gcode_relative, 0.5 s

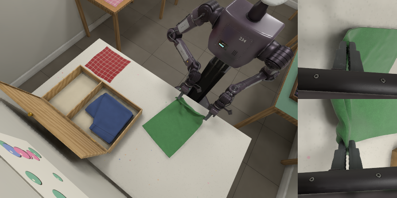R 356 -48 94, 50 4 -86, 86 6 50, 5. L 341 199 92, 50 4 -86, 86 7 51, 4. Base. Camera 975 93 1208, -36 -24 -90, -69 71 9

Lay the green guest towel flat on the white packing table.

T1 G91 G1 X-58.6 Y-1.5 Z-48.6 A0.3 B-1.0 C-1.1 S1.8
T2 G91 G1 X-53.3 Y-1.7 Z-49.3 A0.1 B-1.4 C-1.4 S1.6
